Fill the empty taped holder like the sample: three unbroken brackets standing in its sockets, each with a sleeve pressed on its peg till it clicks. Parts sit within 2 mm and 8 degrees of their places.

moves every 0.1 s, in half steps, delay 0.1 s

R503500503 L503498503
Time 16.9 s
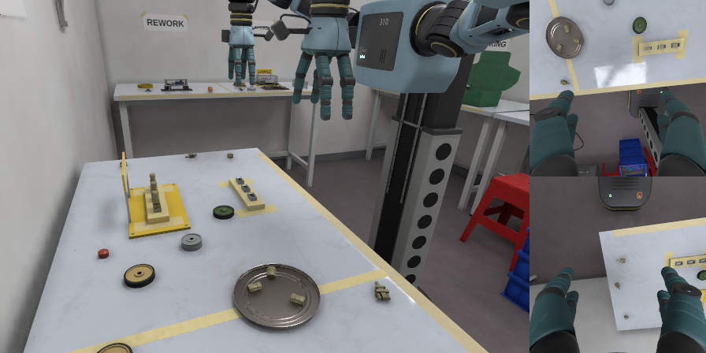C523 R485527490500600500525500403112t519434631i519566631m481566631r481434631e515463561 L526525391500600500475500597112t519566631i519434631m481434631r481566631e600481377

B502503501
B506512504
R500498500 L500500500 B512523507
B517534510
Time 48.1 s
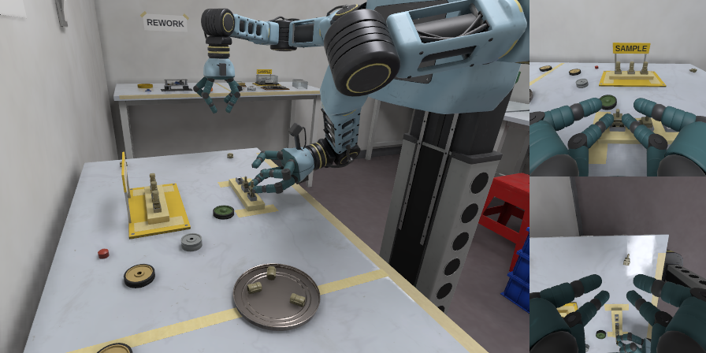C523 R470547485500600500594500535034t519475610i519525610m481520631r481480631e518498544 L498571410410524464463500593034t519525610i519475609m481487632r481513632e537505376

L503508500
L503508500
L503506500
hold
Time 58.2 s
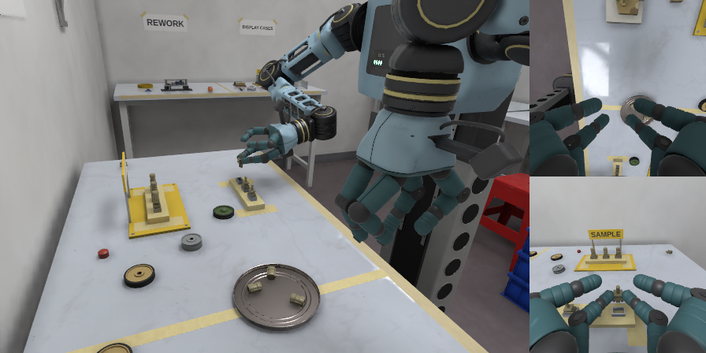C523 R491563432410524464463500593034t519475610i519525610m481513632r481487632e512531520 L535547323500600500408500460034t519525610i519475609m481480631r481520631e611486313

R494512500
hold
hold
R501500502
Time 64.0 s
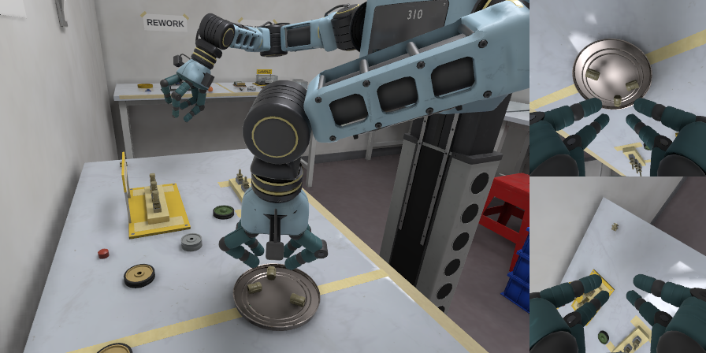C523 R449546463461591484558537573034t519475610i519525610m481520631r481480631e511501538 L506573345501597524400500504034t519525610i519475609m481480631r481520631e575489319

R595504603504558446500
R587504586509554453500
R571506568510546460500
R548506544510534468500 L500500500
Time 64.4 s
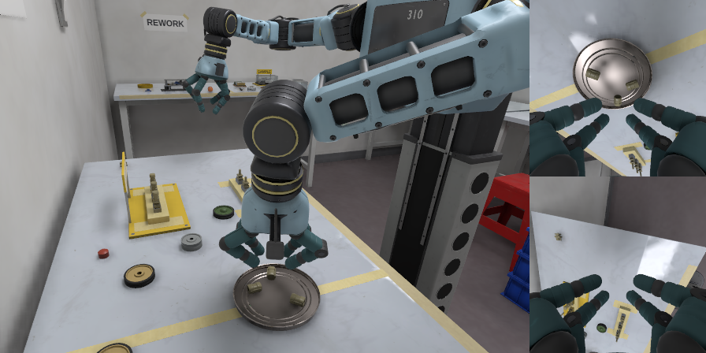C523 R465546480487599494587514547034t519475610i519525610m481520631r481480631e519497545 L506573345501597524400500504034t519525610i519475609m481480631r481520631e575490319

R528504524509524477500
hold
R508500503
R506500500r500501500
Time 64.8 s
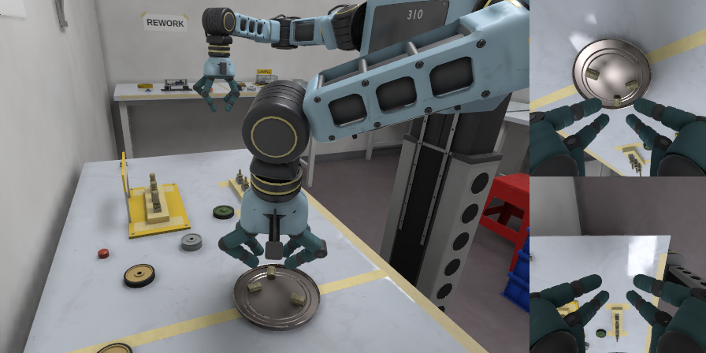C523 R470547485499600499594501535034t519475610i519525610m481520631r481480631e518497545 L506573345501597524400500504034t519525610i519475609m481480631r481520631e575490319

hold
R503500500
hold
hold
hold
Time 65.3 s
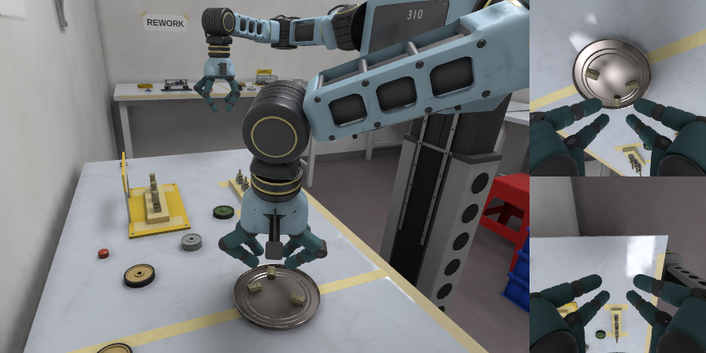C523 R470547485500600500594500535034t519475610i519525610m481520631r481481631e518497545 L506573345501597524400500504034t519525610i519475609m481480631r481520631e575490319

hold
R502500499
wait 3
L503516500
L504532502
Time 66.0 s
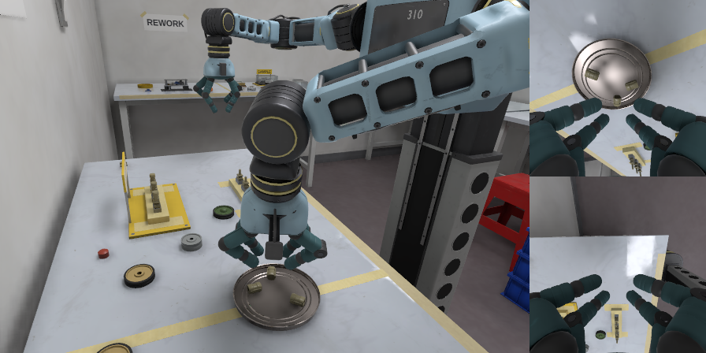C523 R470547485500600500594500535034t519475610i519525610m481520631r481481631e518497545 L506574345501597524400500504034t519525610i519475609m481480631r481520631e575490319

L504542502500502500500
L503538500
L503530500
L503522500
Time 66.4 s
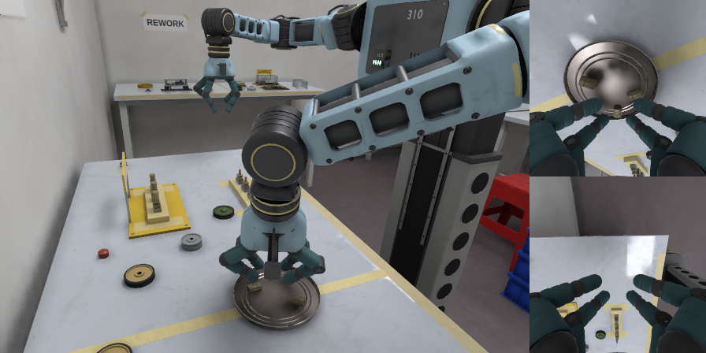C523 R470547485500600500594500535034t519475610i519525610m481520631r481481631e518497545 L506581345501597524400500505034t519525610i519475609m481480631r481520631e573493320

L503514500
L502510499
hold
hold
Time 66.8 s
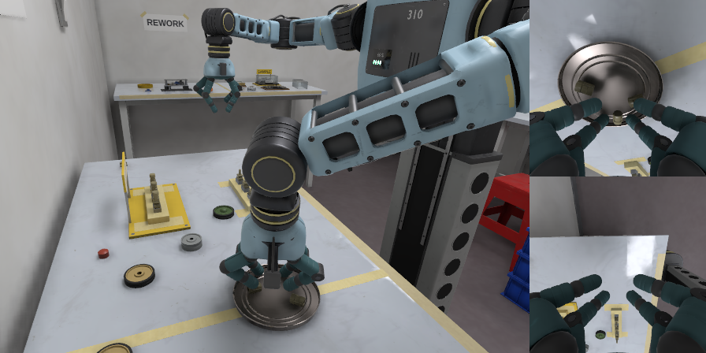C523 R470547485500600500594500535034t519475610i519525610m481520631r481481631e518497545 L506582346501597524400500505034t519525610i519475609m481480631r481520631e573494320

Lm500500501r500500501
Lr500499501
Lm500501501
L503502500
L503500500
L503498500
R503498500
Lr500501499
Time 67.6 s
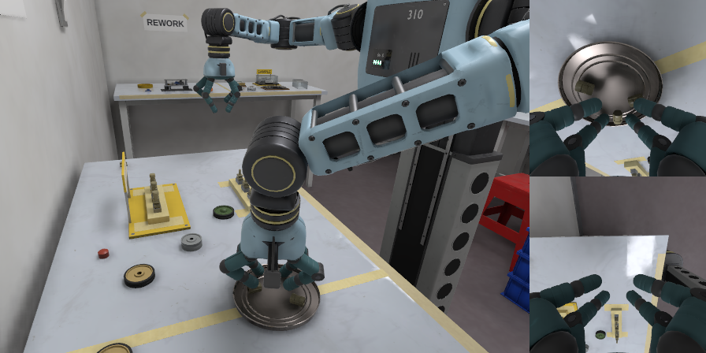C523 R470547485500600500594500535034t519475610i519525610m481520631r481481631e518497545 L506582346501597524400500505034t519525610i519475609m481481632r481519632e573494320

Lr500502499
hold
L502498499r500501500
hold
Lr500499500
Lm500503500r500498501
hold
Lm500503500r500498501
Lm500504500r500497501
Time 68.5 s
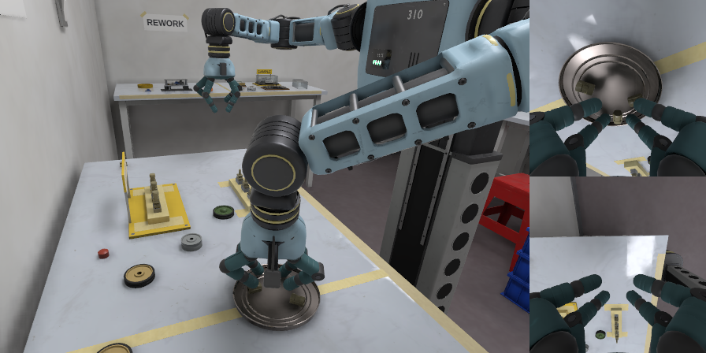C523 R470547485500600500594500535034t519475610i519525610m481520631r481481631e518497545 L506582345501597524400500505034t519525610i519475609m481483632r481519632e573494320

Lm500504500r500497500
Lm500504500r500496500
Lm500504499r500496499
Lr500496499
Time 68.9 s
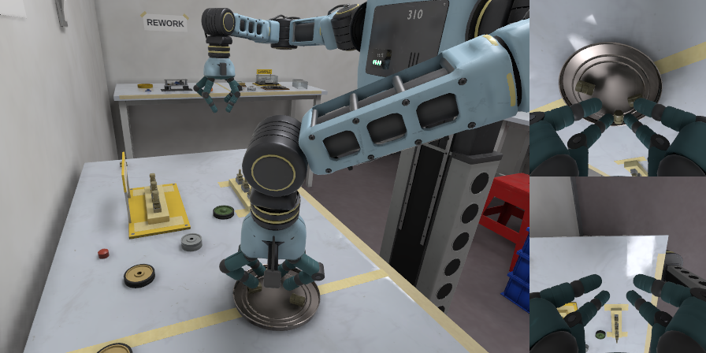C523 R470547485500600500594500535034t519475610i519525610m481520631r481481631e518497545 L506582345501597524400500505034t519525610i519475609m481487632r481515632e573494320

Lr500496499
Lm500503499r500496499
Lm500505498
Lm500506498r500496499
hold
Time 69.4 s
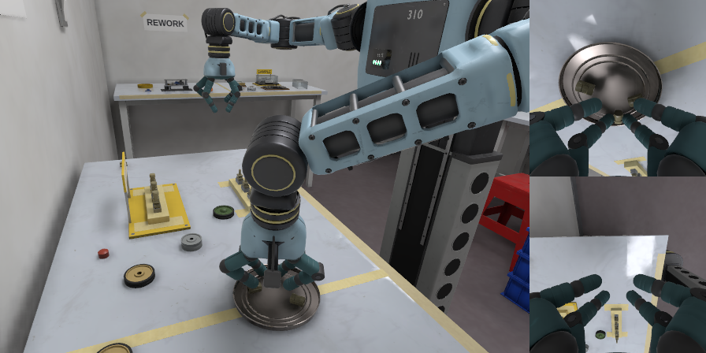C523 R470547485500600500594500535034t519475610i519525610m481520631r481481631e518497545 L506582345501597524400500505034t519525610i519475609m481488631r481514632e573494320

hold
L501488502
L501474502503502503500e505486496
L498454510513506510500e518486490
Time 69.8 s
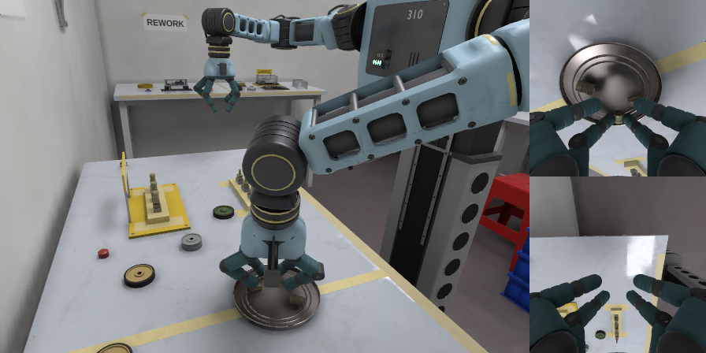C523 R470547485500600500594500535034t519475610i519525610m481520631r481481631e518497545 L506581345501597524400500505034t519525610i519475609m481489631r481515632e574493319

L496440520526512518500e532494486
L490436532539520533500e548506480
L485442541547528549500
L482450550549530563500
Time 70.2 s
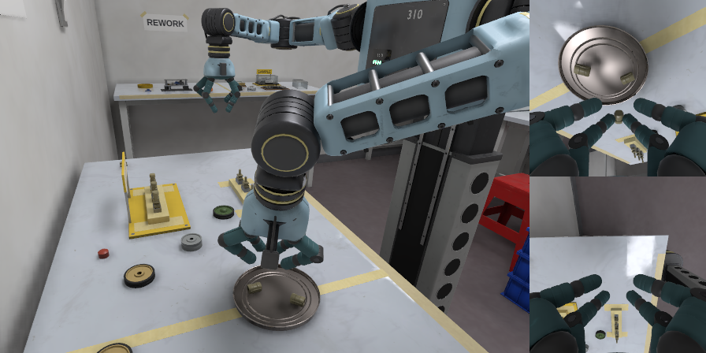C523 R470547485500600500594500535034t519475610i519525610m481520631r481481631e518497545 L504571350491591540402485512034t519525610i519475609m481489631r481515632e581493316

L479458555548528572500
L478462566544524576500
L476464573539518580500
L476464589529508583500
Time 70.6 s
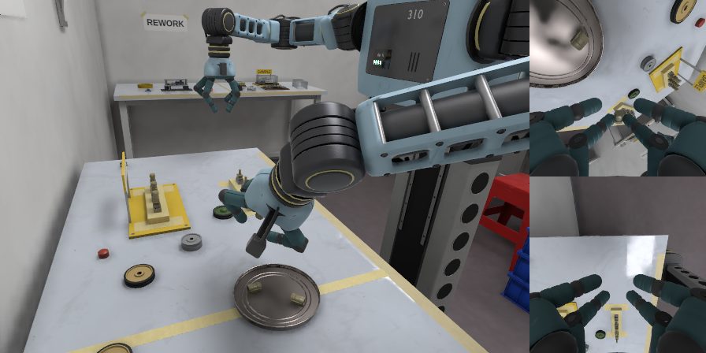C523 R470547485500600500594500535034t519475610i519525610m481520631r481481631e518497545 L500563361466566567421441518034t519525610i519475609m481489631r481515632e591501314

L478466600516498584500
L482470602497488574500
L486476598482480560500
L491478589474476546500
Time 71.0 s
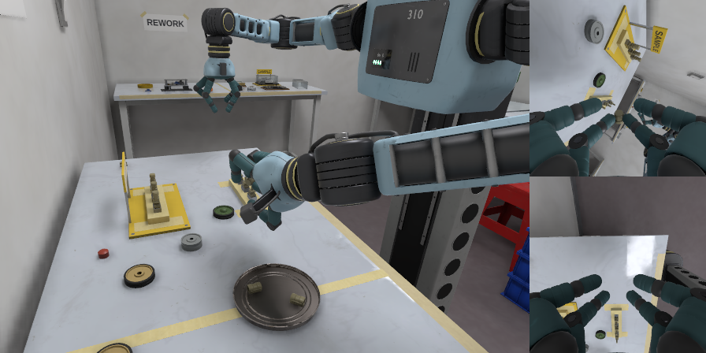C523 R470547485500600500594500535034t519475610i519525610m481520631r481481631e518497545 L495557378440540569457411514034t519525610i519475609m481489631r481515632e595508315

L497480579472478535500e439438499
L500480571469480529500e407412511
L502488561464478523500e394412524
Re497496500 L502492558456476519500e388430541
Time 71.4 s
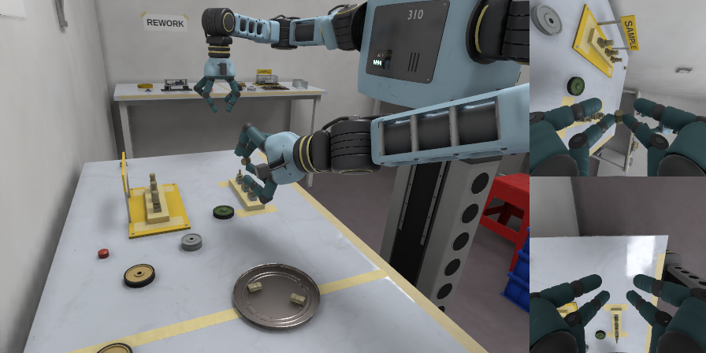C523 R470547485500600500594500535034t519475610i519525610m481520631r481481631e518497545 L493553393424535554475407526034t519525610i519475609m481489631r481515632e581496316

L504494563449474517500e388464556
L504498570439474515500e378488573
R503498500500502500500 L504498576434474512500
L505500583425474511500
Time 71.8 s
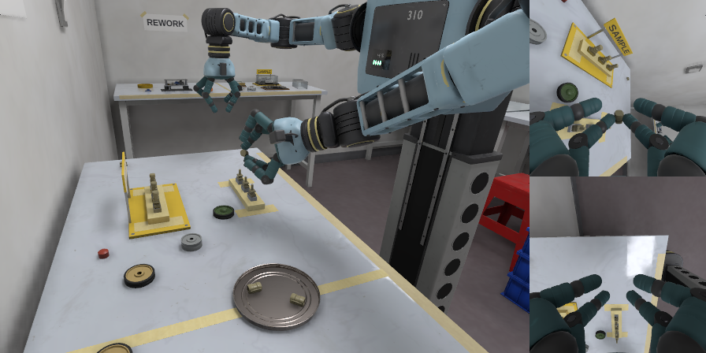C523 R470547485500600500594500535034t519475610i519525610m481520631r481481631e518496545 L493552404413540529479417551034t519525610i519475609m481489631r481515632e560491328

R503500500 L504502588420474511500
L503504592416474509500
L503508592414476507500
L501516588415478505500
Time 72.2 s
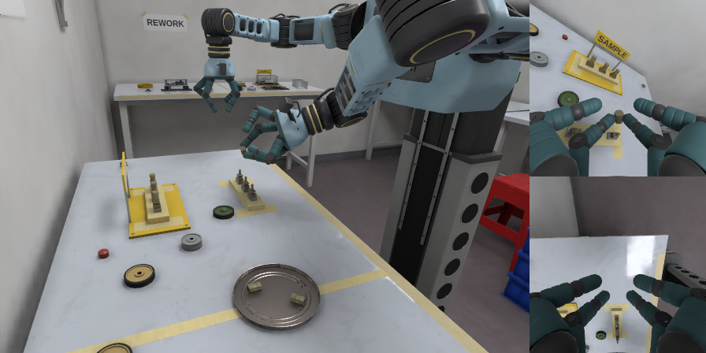C523 R470547485500600500594500535034t519475610i519525610m481520631r481481631e518496545 L492553418408540494473450582034t519525610i519475609m481489631r481515632e539493359

L502524582416480503500e476560670
L499530564432486503500e498572628
L498532541450490503500e510572583
L496528520473496502500e512554542
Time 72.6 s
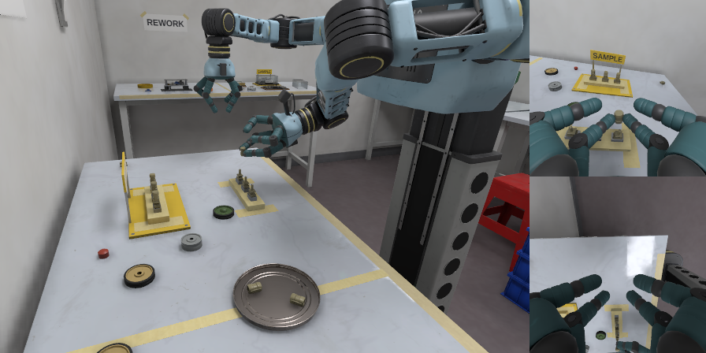C523 R470547485500600500594500535034t519475610i519525610m481520631r481481631e518496544 L492557430410528467464493593034t519525610i519475609m481489631r481515632e537504384

L494524505e509538513
L494518500e506526498
L495512497e505522493
hold
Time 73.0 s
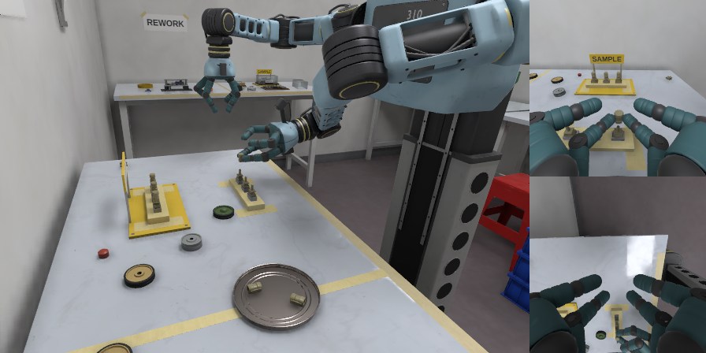C523 R470547485500600500594500535034t519475610i519525610m481520631r481481631e518496544 L490562431410524463462501593034t519525610i519475609m481489631r481515632e538510386

hold
hold
L504504499500504500500
L506508498500510500500e501508483
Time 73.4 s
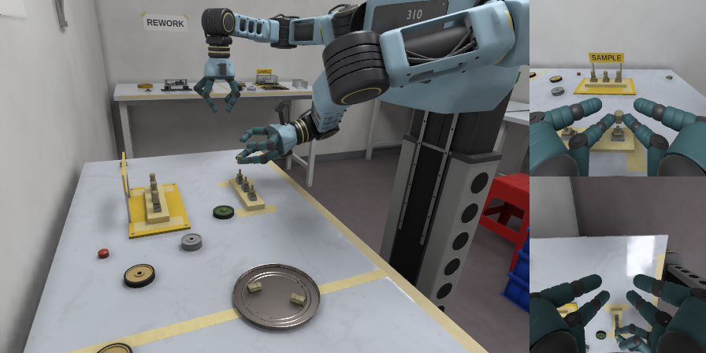C523 R470547485500600500594500535034t519475610i519525610m481520631r481481631e518496545 L490562431410524464463500593034t519525610i519475609m481489631r481515632e538510385

L505510496501514502500e503514476
L505510496501514502500e504516473
L503510497e504516483
L503510497e507520489
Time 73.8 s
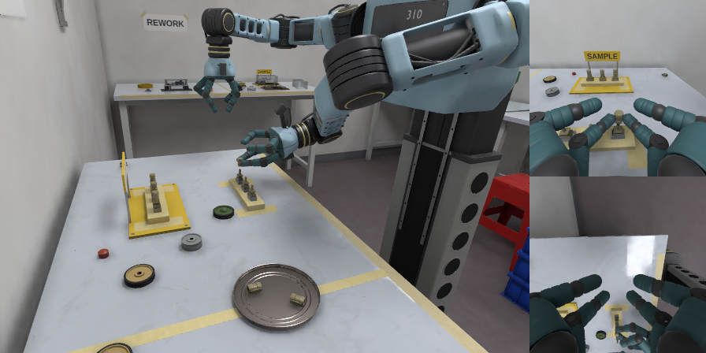C523 R470547485500600500594500535034t519475610i519525610m481520631r481481631e518496545 L490564431407524471470500595034t519525610i519475609m481489631r481515632e539513381

L502510499e508520494
L500508497e506518495
L497506497e505512496
L497504497
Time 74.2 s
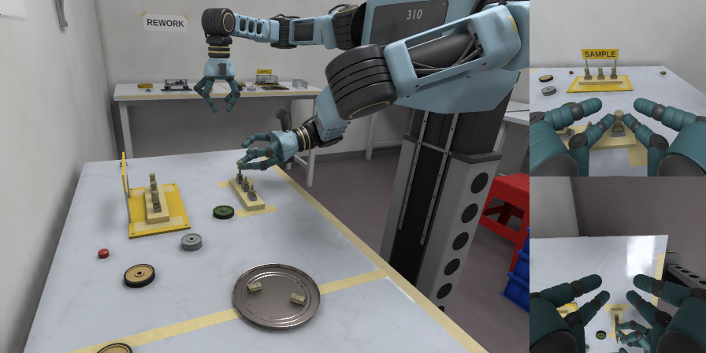C523 R470547485500600500594500535034t519475610i519525610m481520631r481481631e518496545 L490566431407524471471500596034t519525610i519475609m481489631r481515632e540516380

L500504497
hold
hold
hold
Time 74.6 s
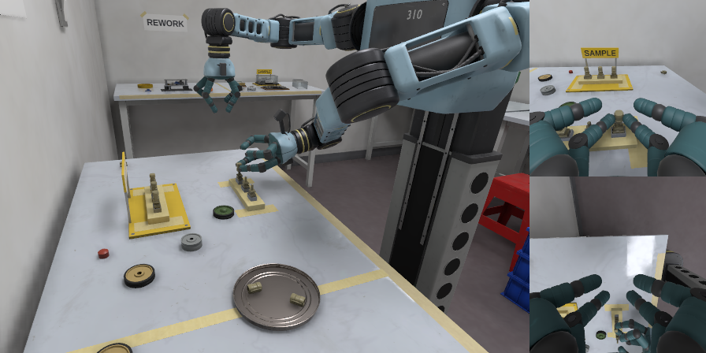C523 R470547485500600500594500535034t519475610i519525610m481520631r481481631e518496545 L490567431407524472471500596034t519525610i519475609m481489631r481515632e540516379

L503498500
hold
hold
hold
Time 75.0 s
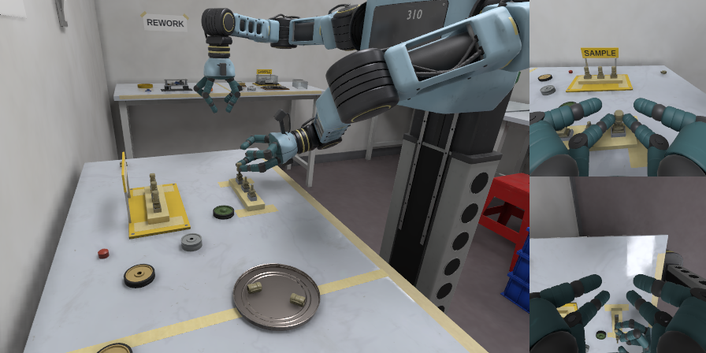C523 R470547485500600500594500535034t519475610i519525610m481520631r481481631e518496545 L490567431407524472471500596034t519525610i519475609m481489631r481515632e540516380

L504498499
hold
hold
hold
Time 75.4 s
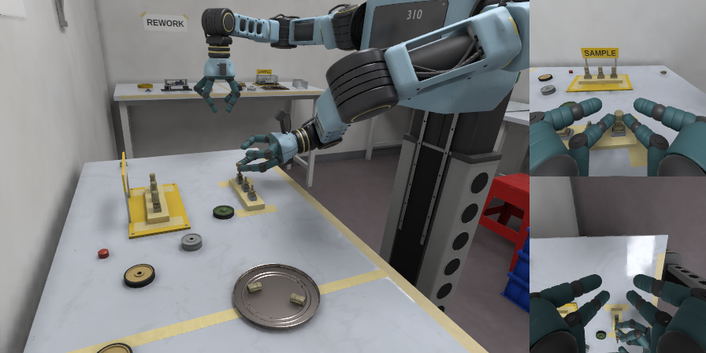C523 R470547485500600500594500535034t519475610i519525610m481520631r481481631e518496545 L490567431407524472471500596034t519525610i519475609m481489631r481515632e540516380

L502502499
L503506500
L503510500
L503510500
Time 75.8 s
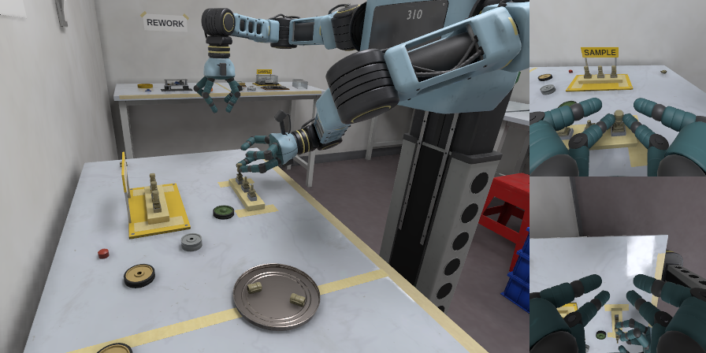C523 R470547485500600500594500535034t519475610i519525610m481520631r481481631e518496545 L490568431407524472471500596034t519525610i519475609m481489631r481515632e540517380

L502510499
L502510499e506516498
hold
hold
